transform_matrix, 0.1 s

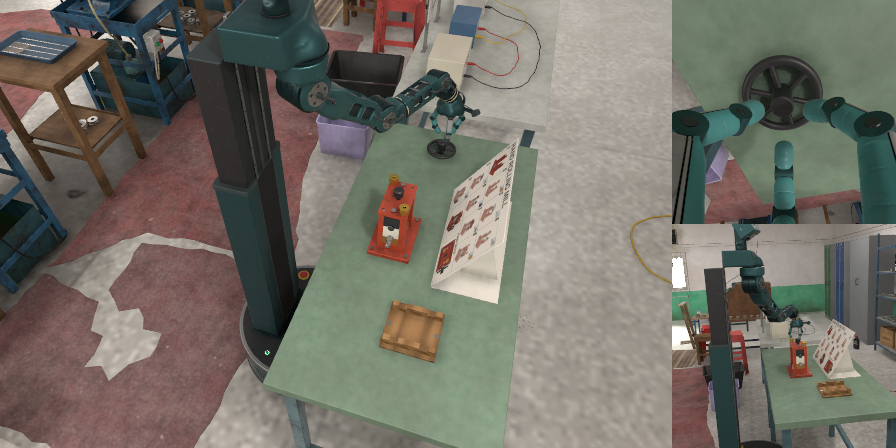R 388 512 97, 0 0 -100, -72 -70 0, 40, tips 0 -28 152, 24 14 152, -25 14 152. Base. Camera 510 -958 1233, -23 62 -75, 94 33 -2
matrix: 0.699 -0.715 0.000 0.388 -0.715 -0.699 0.000 0.512 0.000 0.000 -1.000 0.097; gripper: 0.040; thumb: 0.000 -0.028 0.152; index: 0.024 0.014 0.152; middle: -0.025 0.014 0.152
base: 0.000 0.000 0.000

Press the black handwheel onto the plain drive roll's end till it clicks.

matrix: 0.698 -0.716 -0.002 0.388 -0.716 -0.698 0.002 0.512 -0.002 0.000 -1.000 0.096
